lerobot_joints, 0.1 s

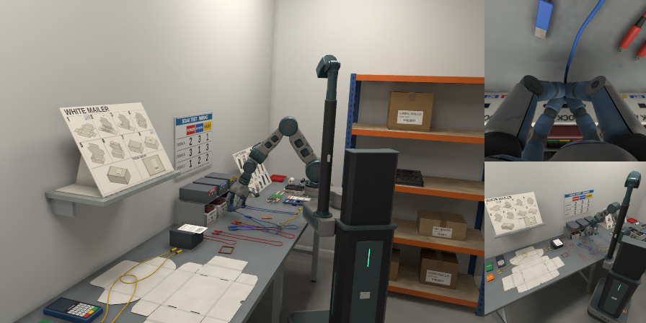R joints -50 -23 27 119 4 13 -35, 315 533 49, 17 31 -93, -30 92 26, 4, tips 0 -9 155, 8 0 155, 0 14 158, -15 0 158. Torso joints 585. Base. Camera -1760 816 731, 97 -15 -20, -15 -99 3
{"j1.pos": -49.7, "j2.pos": -23.4, "j3.pos": 27.5, "j4.pos": 119.1, "j5.pos": 4.1, "j6.pos": 12.9, "j7.pos": -34.5, "grip.pos": 3, "thumb_x.pos": 0.0, "thumb_y.pos": -9.0, "thumb_z.pos": 155.3, "index_x.pos": 8.4, "index_y.pos": 0.0, "index_z.pos": 155.4, "middle_x.pos": 0.0, "middle_y.pos": 14.3, "middle_z.pos": 157.8, "ring_x.pos": -15.4, "ring_y.pos": 0.0, "ring_z.pos": 158.2, "t1.pos": 584.5, "forward.pos": 0.0, "left.pos": 0.0, "turn_left.pos": 0.0}

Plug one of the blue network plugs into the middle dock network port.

{"j1.pos": -49.7, "j2.pos": -23.0, "j3.pos": 28.9, "j4.pos": 116.5, "j5.pos": 3.8, "j6.pos": 13.9, "j7.pos": -35.3, "grip.pos": 0, "thumb_x.pos": 0.0, "thumb_y.pos": 11.0, "thumb_z.pos": 141.8, "index_x.pos": -22.1, "index_y.pos": 0.0, "index_z.pos": 131.9, "middle_x.pos": 0.0, "middle_y.pos": -22.2, "middle_z.pos": 130.8, "ring_x.pos": 22.2, "ring_y.pos": 0.0, "ring_z.pos": 130.7, "t1.pos": 584.5, "forward.pos": 0.0, "left.pos": 0.0, "turn_left.pos": 0.0}
